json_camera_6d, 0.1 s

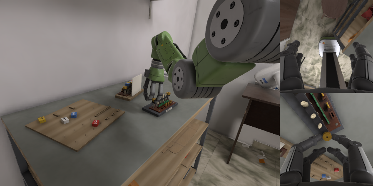R 51 25 702, -17 93 34, 33 37 -87, 22, tips 19 -18 147, 18 20 147, -18 9 143, -18 -8 143. L -264 117 118, -5 93 37, 16 -36 92, 126, tips 18 74 147, 18 -74 147, -18 -74 147, -18 74 147. Base. Camera 357, 6 -93 -37
{"right": {"position": [0.051, 0.025, 0.702], "rotation": [0.930, 0.039, 0.365, 0.326, 0.374, -0.868], "gripper": 0.022, "thumb": [0.019, -0.018, 0.147], "index": [0.018, 0.020, 0.147], "middle": [-0.018, 0.009, 0.143], "ring": [-0.018, -0.008, 0.143]}, "left": {"position": [-0.264, 0.117, 0.118], "rotation": [-0.986, -0.108, 0.129, 0.159, -0.359, 0.920], "gripper": 0.126, "thumb": [0.018, 0.074, 0.147], "index": [0.018, -0.074, 0.147], "middle": [-0.018, -0.074, 0.147], "ring": [-0.018, 0.074, 0.147]}, "base": [0.000, 0.000, 0.000]}

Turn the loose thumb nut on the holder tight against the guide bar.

{"right": {"position": [0.056, 0.028, 0.695], "rotation": [0.643, -0.135, 0.754, 0.754, 0.287, -0.591], "gripper": 0.024, "thumb": [0.019, -0.020, 0.147], "index": [0.018, 0.022, 0.146], "middle": [-0.018, 0.011, 0.143], "ring": [-0.018, -0.010, 0.143]}, "left": {"position": [-0.264, 0.117, 0.117], "rotation": [-0.986, -0.109, 0.128, 0.159, -0.360, 0.919], "gripper": 0.126, "thumb": [0.018, 0.074, 0.147], "index": [0.018, -0.074, 0.147], "middle": [-0.018, -0.074, 0.147], "ring": [-0.018, 0.074, 0.147]}, "base": [0.000, 0.000, -0.001]}
